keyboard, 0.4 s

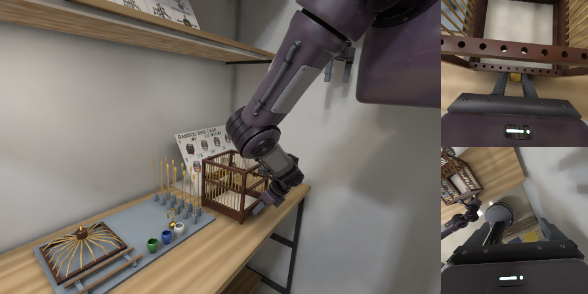R 462 -41 909, 0 100 0, 86 0 51, 110. L 165 461 757, -42 85 31, 61 1 79, 32. Base. Camera 487, 1 27 96, 100 -4 0

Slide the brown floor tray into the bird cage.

L> a2 w1
